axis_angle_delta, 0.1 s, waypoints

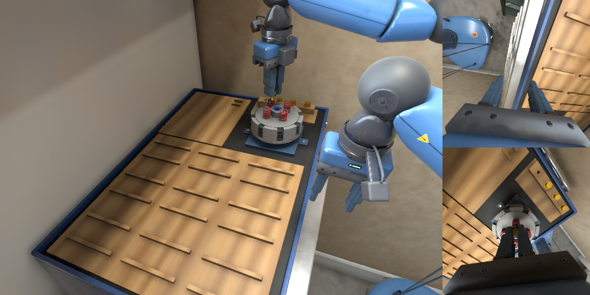R 652 -25 134, 0 0 -100, -35 -94 0, 13. L 426 190 82, 14 -1 -99, 96 25 13, 52. Base. Camera 384 557 476, 47 -61 -64, -82 -57 -6

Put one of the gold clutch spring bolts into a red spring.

right position: 0.4 -0.2 -1.2; rotation: -0.06 -0.69 -0.72 0.7; gripper: 0.7
left position: 0.1 0.0 0.0
base: 0.1 0.0 0.0
